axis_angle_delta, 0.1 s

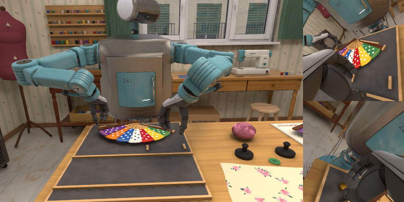R 331 -158 53, 0 -1 -100, -93 36 0, 28, tips 15 25 124, 24 68 125, 7 69 125. L 539 141 105, 1 0 -100, 72 70 1, 42, tips 15 -18 124, 21 -75 125, 4 -75 125. Base. Camera 1112 49 385, -95 3 -30, 3 100 -1

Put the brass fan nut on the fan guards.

right position: 0.0 0.0 -1.2; rotation: 0.71 -0.01 0.71 0.7; gripper: 2.9; thumb: 0.0 0.0 0.0; index: 0.0 -0.1 -0.1; middle: 0.0 0.0 0.0
left position: 0.0 0.0 0.0; gripper: 4.2; thumb: 0.0 0.0 0.0; index: 0.0 0.0 0.0; middle: 0.0 0.0 0.0
base: 0.0 0.0 0.0
